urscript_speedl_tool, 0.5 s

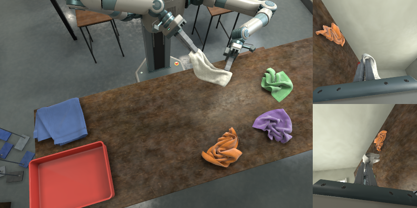R 148 774 615, 68 50 -54, -39 87 32, 7. L 311 905 543, -40 19 -90, -6 -98 -19, 4. Base. Camera 1238, -4 91 40, 100 4 0

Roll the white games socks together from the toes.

speedl(in_tool([-0.010, 0.108, 0.030, 0.05, -0.29, -0.17]), a=5) # right
rq_move(242) # right
speedl(in_tool([-0.002, -0.001, 0.001, 0.00, 0.00, -1.10]), a=5) # left
rq_move(255) # left
set_base([0.000, 0.000, 0.000])
